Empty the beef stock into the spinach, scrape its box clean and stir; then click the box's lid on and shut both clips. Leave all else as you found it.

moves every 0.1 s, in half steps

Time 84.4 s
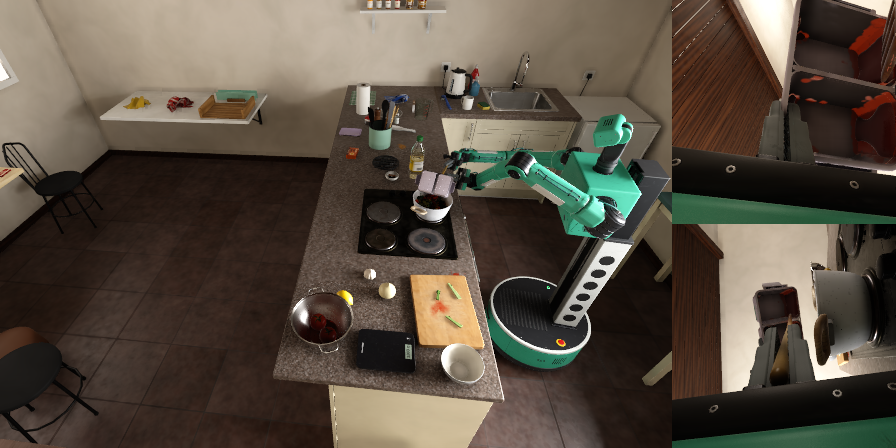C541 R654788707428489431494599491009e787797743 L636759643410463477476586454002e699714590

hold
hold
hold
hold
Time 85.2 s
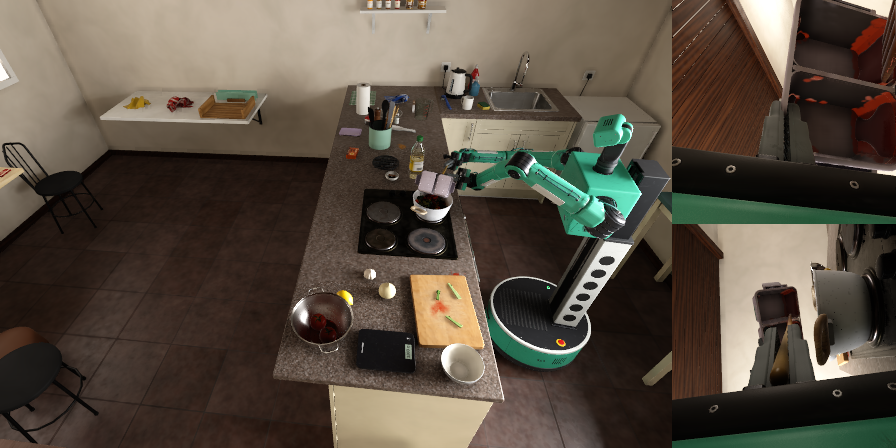C541 R654788707428489431494599491009e787797743 L636759643410463477476586454002e699714590

hold
hold
hold
hold
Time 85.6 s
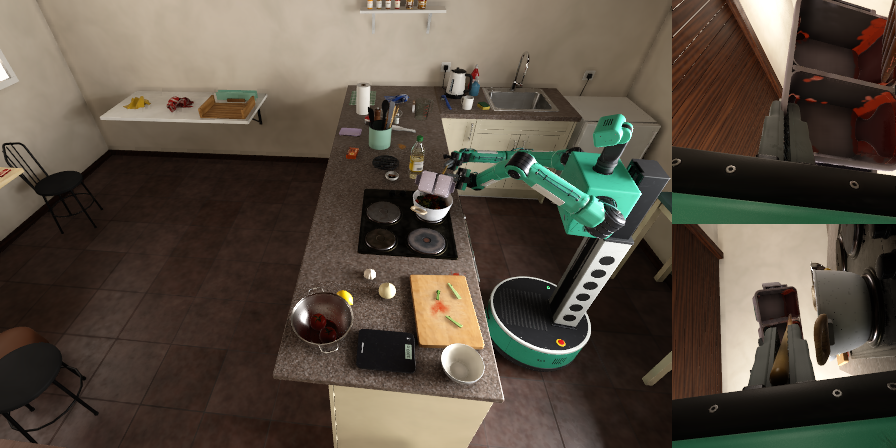C541 R654788707428489431494599491009e787797743 L636759643410463477476586454002e699714590

hold
hold
hold
hold
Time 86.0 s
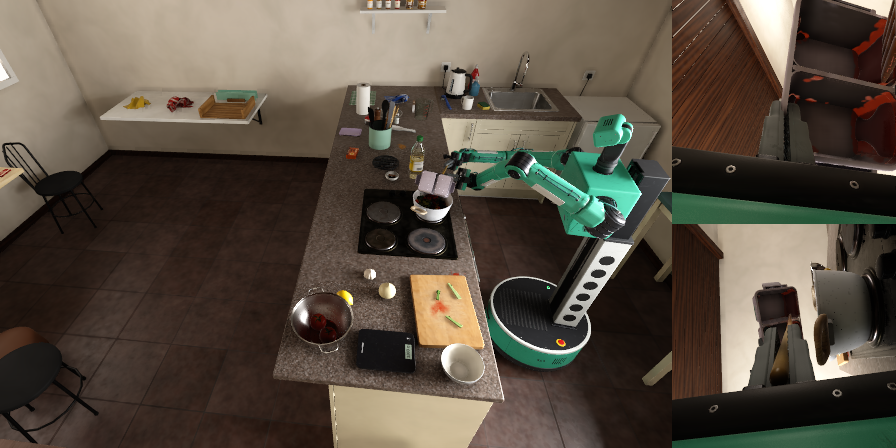C541 R654788707428489431494599491009e787797743 L636759643410463477476586454002e699714590

hold
hold
hold
hold
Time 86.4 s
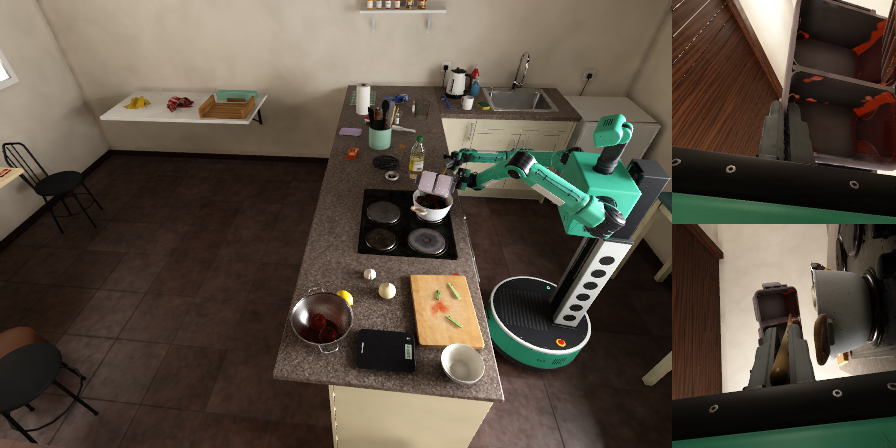C541 R654788707428489431494599491009e787797743 L636759643410463477476586454002e699714590

hold
hold
hold
hold
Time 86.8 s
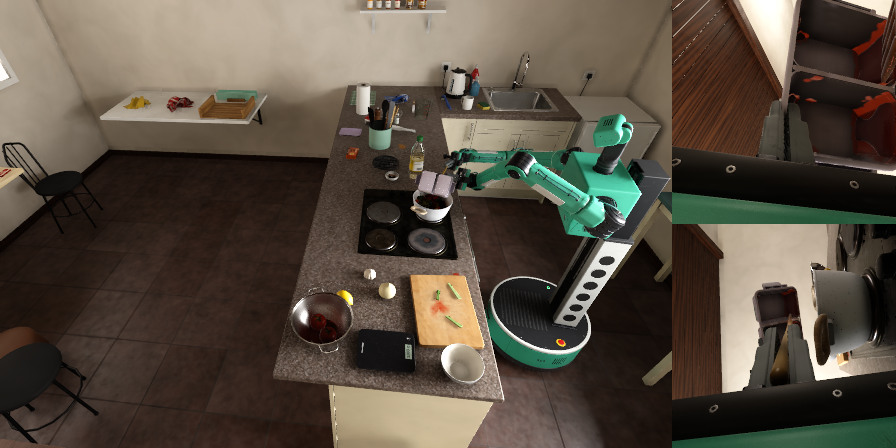C541 R654788707428489431494599491009e787797743 L636759643410463477476586454002e699714590

hold
hold
hold
hold
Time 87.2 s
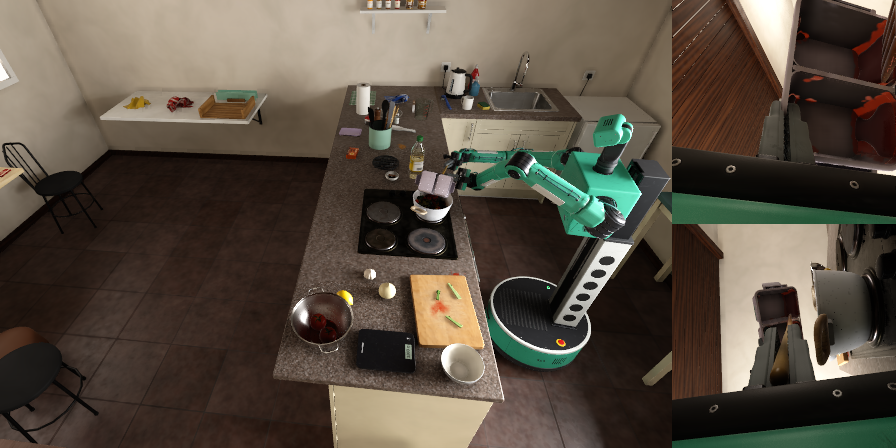C541 R654788707428489431494599491009e787797743 L636759643410463477476586454002e699714590

hold
hold
hold
hold
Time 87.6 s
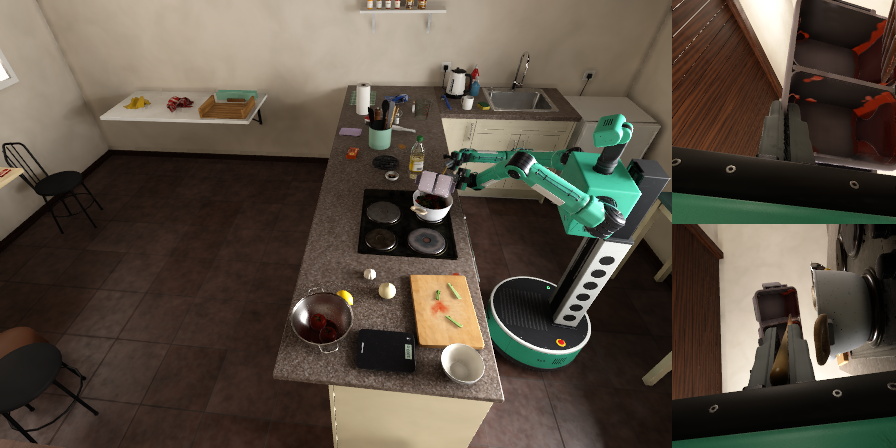C541 R654788707428489431494599491009e787797743 L636759643410463477476586454002e699714590

hold
hold
hold
hold
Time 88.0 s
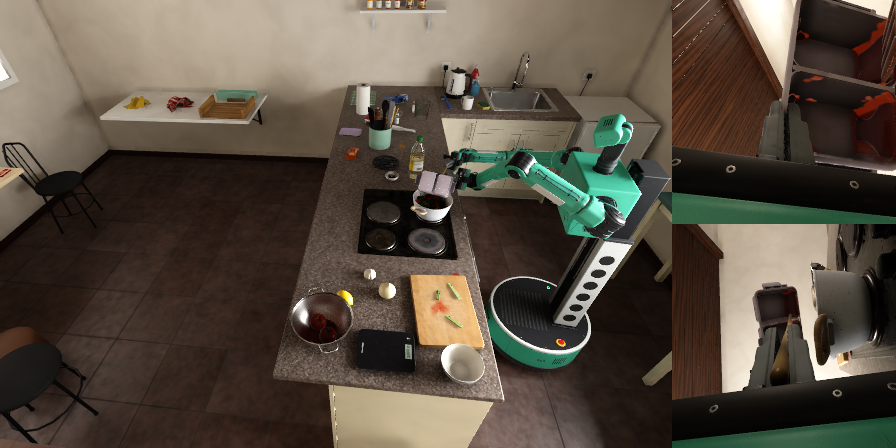C541 R654788707428489431494599491009e787797743 L636759643410463477476586454002e699714590

hold
hold
hold
R515490479498500501500
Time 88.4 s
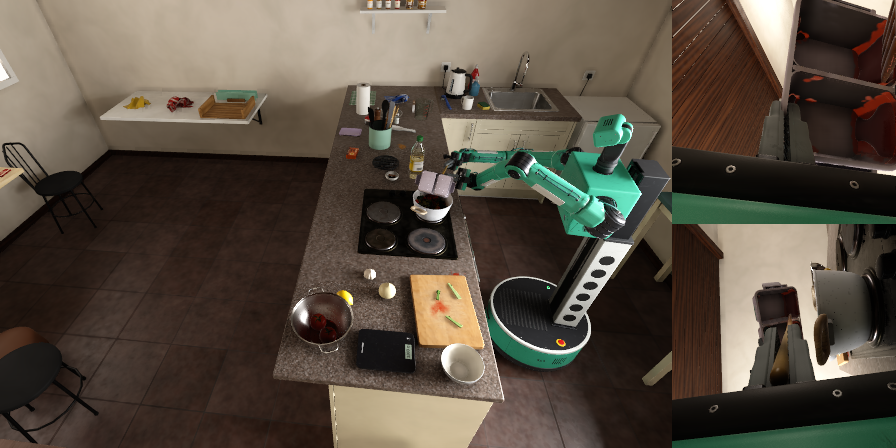C541 R654788707428489431494599491009e787797743 L636759643410463477476586454002e699714590

R528482459
R537478449495500503500
R531478448
R507480438
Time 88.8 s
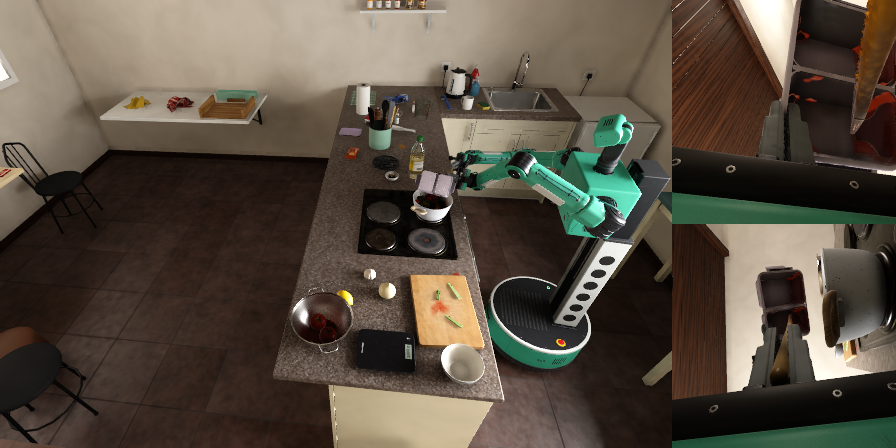C541 R660784697428487432492599489009e792798744 L637759643410463477476586454002e699714590

R480480429
R465482422
R466480426
R482468448509500496500
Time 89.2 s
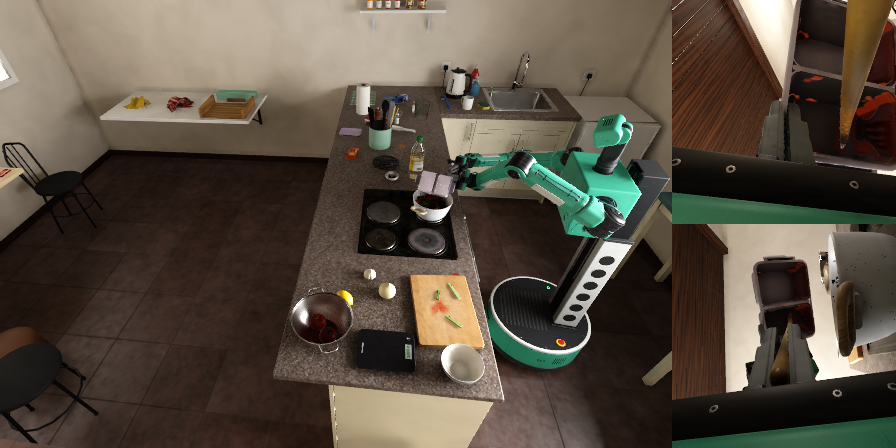C541 R653781682429488431493599490009e784799742 L636759642410462476476585454003e699714590

R496456474521500491500
R501444488523500489500
R499444485521500489500
R494448482523500489500
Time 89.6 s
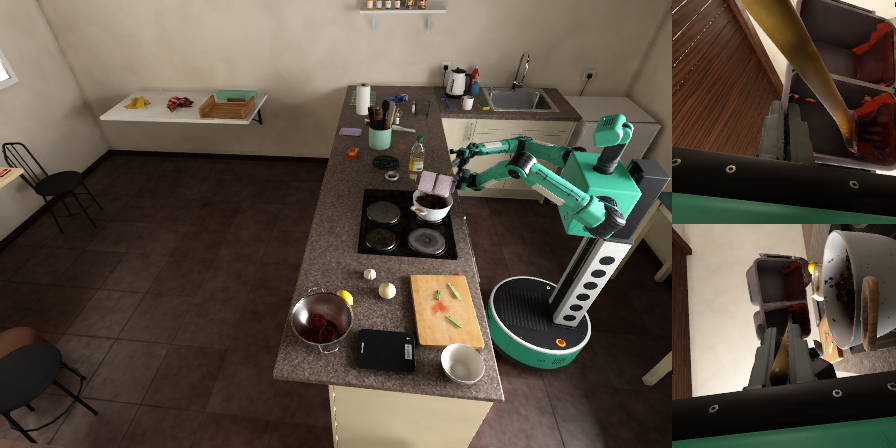C541 R653771681428504431500600506009e780778750 L636759642411462477476585453002e699714590

R493452480523500489500
R499464487521500489500
R505480497517500490500
R507490506516500492500e495456503
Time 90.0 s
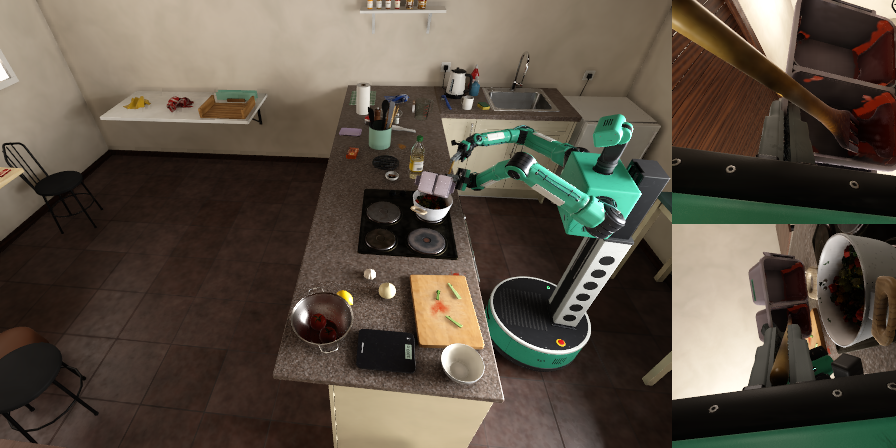C541 R653763680429519432507598520009e778763752 L636759642410463476477586454002e699714589

R508492510519500490500
R509488513524500487500
R511490515526500486500
R515512524516500492500
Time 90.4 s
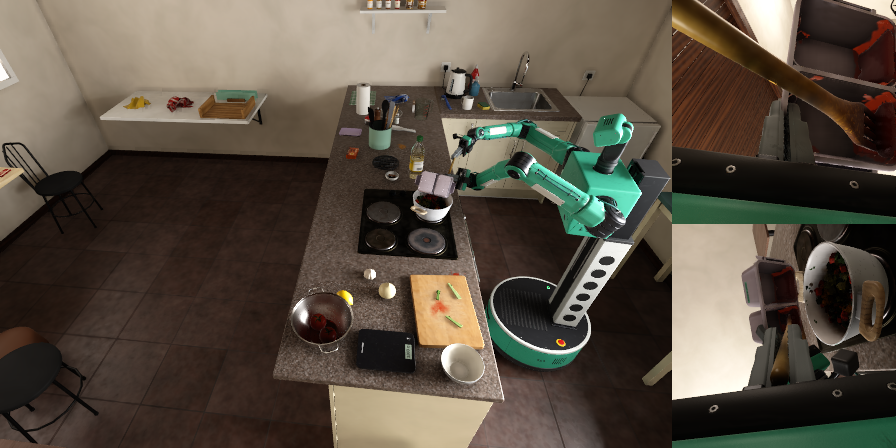C541 R654760684430532436513594532009e779754753 L636759642410463476477586454002e698714590

R514538534500500498500
R498540549488498505500
R479526563482498508500
R465512568477500511500
